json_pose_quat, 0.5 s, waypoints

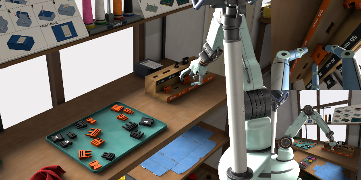R 453 -308 63, 54 -6 -84, 84 -6 54, 60, tips 0 -34 145, 35 18 147, -36 19 147. Base. Camera -492 1137 879, 61 -65 -46, -73 -68 -1
{"arm": {"position": [0.453, -0.308, 0.063], "rotation": [0.212, 0.704, 0.651, 0.187], "gripper": 0.060, "thumb": [0.000, -0.034, 0.145], "index": [0.035, 0.018, 0.147], "middle": [-0.036, 0.019, 0.147]}, "base": [0.000, 0.000, 0.000]}

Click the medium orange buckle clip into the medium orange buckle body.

{"arm": {"rotation": [0.212, 0.705, 0.651, 0.186], "gripper": 0.075, "thumb": [0.000, -0.046, 0.147], "index": [0.039, 0.023, 0.147], "middle": [-0.039, 0.023, 0.146]}}
